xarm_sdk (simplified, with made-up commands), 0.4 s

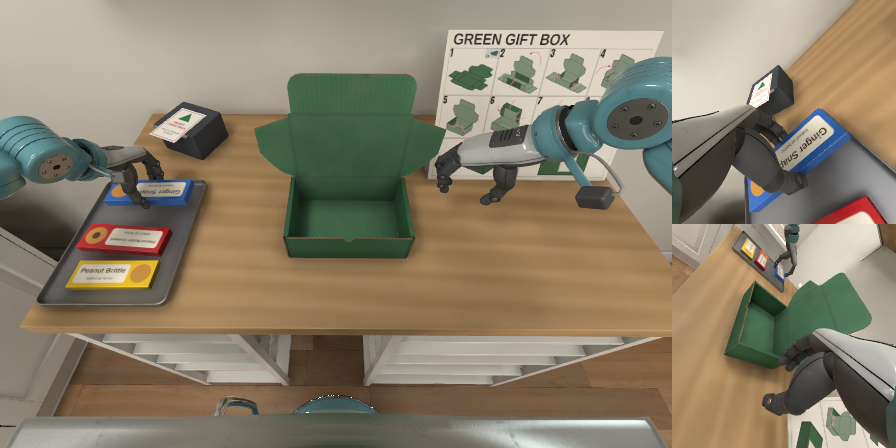R 451 -214 151, 13 -7 -99, 48 88 0, 50, tips 16 14 124, 21 79 125, 4 79 125. L 543 387 55, 1 0 -100, -100 0 -1, 52, tips 15 -9 124, 21 -76 125, 4 -77 125. Base. Head 0 54. Camera 129 0 509, 58 0 -81, 0 -100 0
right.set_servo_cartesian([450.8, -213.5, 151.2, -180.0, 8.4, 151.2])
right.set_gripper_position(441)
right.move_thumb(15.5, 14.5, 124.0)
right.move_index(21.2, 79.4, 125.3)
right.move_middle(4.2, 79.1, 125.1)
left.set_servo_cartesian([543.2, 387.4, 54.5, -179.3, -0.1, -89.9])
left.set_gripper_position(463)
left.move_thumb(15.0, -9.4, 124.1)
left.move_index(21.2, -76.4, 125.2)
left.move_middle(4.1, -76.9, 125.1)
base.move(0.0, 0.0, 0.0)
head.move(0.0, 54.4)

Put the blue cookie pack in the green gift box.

right.set_servo_cartesian([450.7, -213.7, 151.1, -180.0, 8.4, 151.2])
right.set_gripper_position(439)
right.move_index(21.1, 79.2, 125.3)
right.move_middle(4.2, 79.9, 125.1)
left.set_servo_cartesian([532.9, 326.9, 115.5, -179.2, -0.1, -90.0])
left.set_gripper_position(330)
left.move_thumb(15.9, -26.8, 122.2)
left.move_index(20.9, -64.7, 123.3)
left.move_middle(4.1, -70.5, 123.9)
base.move(0.0, -0.1, 0.0)
